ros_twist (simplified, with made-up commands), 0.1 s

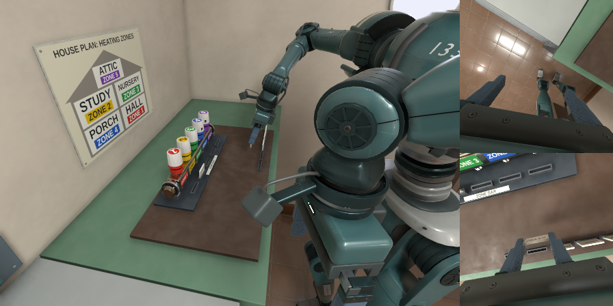R 350 -324 91, 26 -8 -96, -27 -96 0, 45. L 369 270 236, 0 0 -100, 0 -100 0, 110. Base. Camera 488 437 520, -6 -84 -54, -100 7 0

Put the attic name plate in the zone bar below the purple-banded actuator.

right_twist: {linear: {x: 0.200, y: -0.117, z: 0.004}, angular: {x: -0.03, y: -0.11, z: 0.00}}
right_gripper: {position: 0.035}
left_twist: {linear: {x: 0.000, y: 0.000, z: 0.000}, angular: {x: 0.00, y: 0.00, z: 0.00}}
left_gripper: {position: 0.110}
cmd_vel: {linear: {x: 0.000, y: 0.000}, angular: {z: 0.00}}
